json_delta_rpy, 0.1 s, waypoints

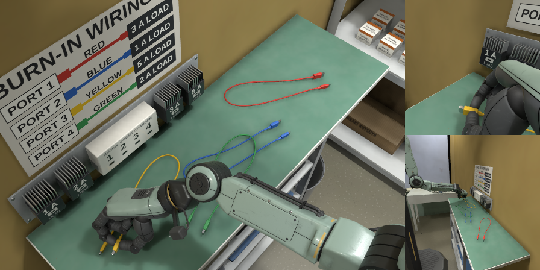R 542 -261 37, 38 31 -87, 81 -56 16, 0, tips 22 44 129, 24 68 130, 8 53 80, -13 50 71. Base. Camera 443 101 928, -12 -55 -82, -98 21 0

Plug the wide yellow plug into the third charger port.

{"arm": {"position": {"x": -4.8, "y": 1.0, "z": 9.9}, "rotation": {"roll": 0.1, "pitch": -0.2, "yaw": -0.5}, "thumb": {"thumb_x": 1.0, "thumb_y": 5.0, "thumb_z": -2.5}, "index": {"index_x": 1.0, "index_y": -4.5, "index_z": -1.5}, "middle": {"middle_x": 0.0, "middle_y": 0.0, "middle_z": 0.9}, "ring": {"ring_x": 0.0, "ring_y": 0.9, "ring_z": -0.5}}}
